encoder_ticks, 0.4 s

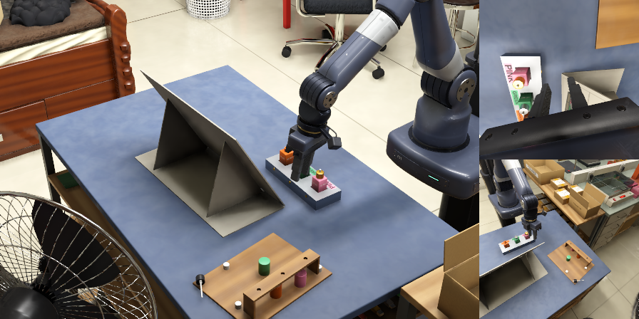R joints 4 33 90 -5 49 -105, 526 -47 115, 13 -8 -99, 96 25 10, 31. Torso joints 432. Base. Camera 1507 997 1150, -50 -65 -57, -79 61 -1
2093,2429,3076,1987,2601,854,31,432,0,0,2048

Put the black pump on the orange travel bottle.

1992,2519,2941,1888,2576,869,31,432,0,0,2048
